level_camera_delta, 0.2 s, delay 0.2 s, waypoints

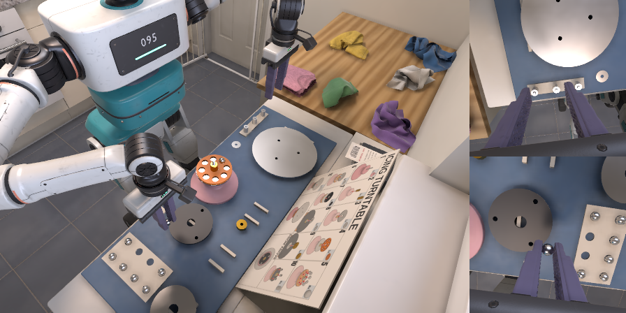R -141 640 302, 0 100 0, -61 0 -79, 17. L 148 560 721, 0 100 0, -61 0 -80, 50. Base. Camera 746, 3 78 62, 100 -4 0

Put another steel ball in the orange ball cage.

R526489542500500501498 L500500500 B500500500
